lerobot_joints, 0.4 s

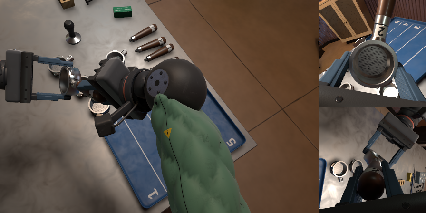R joints 108 28 -97 91 -31 65 28, 748 108 299, -35 68 -64, -25 59 77, 29. L joints 105 70 -103 132 -147 33 -153, 732 211 222, 80 -50 -32, -58 -56 -60, 69. Torso joints 571. Camera 679 -119 708, 35 26 -90, 76 -65 11
{"right_j1.pos": 107.7, "right_j2.pos": 27.8, "right_j3.pos": -96.6, "right_j4.pos": 90.8, "right_j5.pos": -31.0, "right_j6.pos": 64.6, "right_j7.pos": 28.0, "right_grip.pos": 26, "left_j1.pos": 104.6, "left_j2.pos": 69.6, "left_j3.pos": -103.1, "left_j4.pos": 132.5, "left_j5.pos": -146.9, "left_j6.pos": 33.4, "left_j7.pos": -152.6, "left_grip.pos": 63, "t1.pos": 570.8}

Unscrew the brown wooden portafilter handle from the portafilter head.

{"right_j1.pos": 105.6, "right_j2.pos": 27.7, "right_j3.pos": -90.0, "right_j4.pos": 93.7, "right_j5.pos": -50.3, "right_j6.pos": 67.5, "right_j7.pos": -13.2, "right_grip.pos": 1, "left_j1.pos": 104.3, "left_j2.pos": 69.5, "left_j3.pos": -102.9, "left_j4.pos": 132.5, "left_j5.pos": -147.1, "left_j6.pos": 33.6, "left_j7.pos": -151.9, "left_grip.pos": 54, "t1.pos": 572.0}
